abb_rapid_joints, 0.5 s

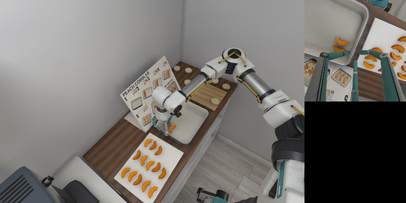R joints 105 42 -106 112 95 -80 -5, 558 -154 85, 0 0 -100, 29 96 0, 32, tips 0 -23 199, 19 12 199, -20 11 199. Torso joints 343. Base. Camera 301 315 989, 36 -53 -77, -87 -48 -7
MoveAbsJ [104.7,42.4,-105.6,112.4,95.3,-80.1,-4.6], vmax, fine, tool0;
g_MoveTo 32.4;
Set_thumb [0.0,-22.5,199.3];
Set_index [19.3,11.6,199.2];
Set_middle [-19.7,11.2,199.4];
Set_torso [342.6];
Set_base [0.0,0.0,0.0];

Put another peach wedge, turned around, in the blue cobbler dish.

MoveAbsJ [101.4,29.6,-105.0,104.7,94.7,-77.7,37.4], vmax, fine, tool0;
Set_index [19.2,11.6,199.3];
Set_middle [-19.9,11.2,199.3];
